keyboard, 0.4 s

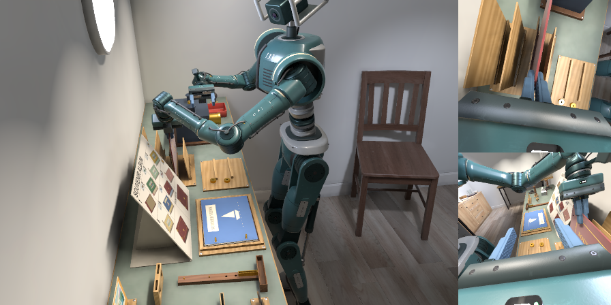R -138 634 1709, 10 17 -98, -99 0 -11, 75. L -270 717 1586, -3 86 50, 99 -2 10, 4. Base. Camera 909, -2 45 89, 100 5 0

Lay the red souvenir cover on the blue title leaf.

L> d6 r7 w1 x4
